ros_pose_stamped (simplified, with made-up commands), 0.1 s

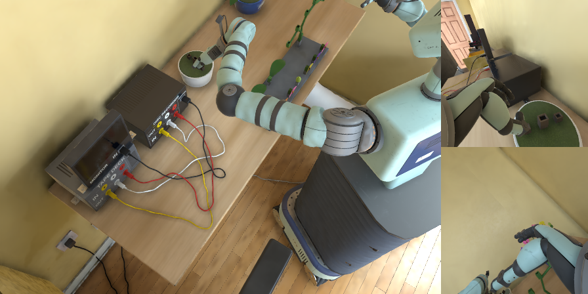R 490 -127 325, 7 99 12, 98 -9 19, 81, tips 13 -10 103, 18 89 104, 3 90 105. L 605 391 133, 50 24 -83, 42 -91 0, 17, tips 14 -18 91, 14 -60 92, 5 -36 62. Base. Camera -211 701 1182, 41 -20 -89, -44 -90 0
right_pose: {position: {x: 0.4898, y: -0.1274, z: 0.3247}, orientation: {x: -0.440, y: -0.497, z: -0.592, w: 0.457}}
right_gripper: {position: 0.0806}
right_thumb: {thumb_x: 0.0126, thumb_y: -0.0103, thumb_z: 0.1033}
right_index: {index_x: 0.0178, index_y: 0.0890, index_z: 0.1043}
right_middle: {middle_x: 0.0034, middle_y: 0.0896, middle_z: 0.1053}
left_pose: {position: {x: 0.6048, y: 0.3906, z: 0.1331}, orientation: {x: -0.934, y: -0.207, z: -0.283, w: 0.064}}
left_gripper: {position: 0.0175}
left_thumb: {thumb_x: 0.0137, thumb_y: -0.0184, thumb_z: 0.0908}
left_index: {index_x: 0.0139, index_y: -0.0604, index_z: 0.0916}
left_middle: {middle_x: 0.0051, middle_y: -0.0365, middle_z: 0.0623}
base: {forward: 0.0000, left: 0.0000, turn_left: 0.000}

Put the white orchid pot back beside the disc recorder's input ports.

right_pose: {position: {x: 0.4894, y: -0.1277, z: 0.3249}, orientation: {x: -0.440, y: -0.497, z: -0.592, w: 0.457}}
left_pose: {position: {x: 0.6229, y: 0.3802, z: 0.1273}, orientation: {x: -0.935, y: -0.203, z: -0.284, w: 0.063}}
left_gripper: {position: 0.0176}
left_thumb: {thumb_x: 0.0138, thumb_y: -0.0183, thumb_z: 0.0908}
left_index: {index_x: 0.0133, index_y: -0.0609, index_z: 0.0921}
left_middle: {middle_x: 0.0052, middle_y: -0.0365, middle_z: 0.0624}
